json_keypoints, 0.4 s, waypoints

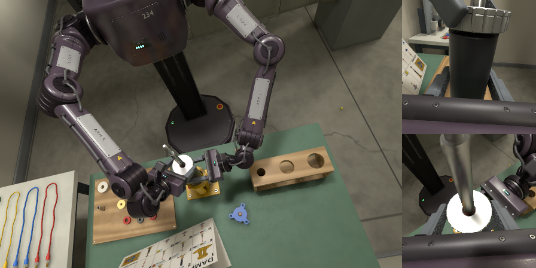R 549 -23 1020, -59 46 -67, 61 79 0, 72. L 548 -24 929, -10 -99 -10, -100 10 0, 60. Base. Camera 816 133 1745, -44 -8 -89, 25 95 -21
{"right": {"points": [619.1, -77.3, 1100.6, 520.7, -59.0, 1020.1, 576.8, 13.6, 1020.3]}, "left": {"points": [559.6, 95.1, 941.4, 508.4, -19.9, 929.2, 587.8, -27.6, 929.4]}, "base": [0.0, 0.0, 0.000]}

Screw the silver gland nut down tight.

{"right": {"points": [593.5, -98.6, 1098.5, 513.0, -43.6, 1018.1, 580.8, -2.0, 1018.1]}, "left": {"points": [559.3, 94.6, 941.9, 512.9, -20.8, 929.7, 582.3, -27.6, 929.6]}, "base": [0.0, 0.1, 0.000]}
